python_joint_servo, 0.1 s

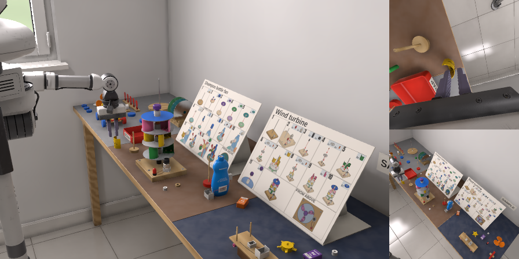R joints -69 95 96 99 85 83 88, 731 179 66, 0 -1 -100, -89 46 -1, 16. Torso joints 595. Base. Camera -276 -1149 698, 71 61 -35, 65 -76 0
arm.servo_j([-1.209, 1.665, 1.667, 1.723, 1.489, 1.455, 1.544])
arm.gripper.move(0.016)
torso.move(0.595)
base.move(0.000, 0.000, 0.000)

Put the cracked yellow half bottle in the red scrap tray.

arm.servo_j([-1.205, 1.646, 1.691, 1.721, 1.512, 1.434, 1.536])
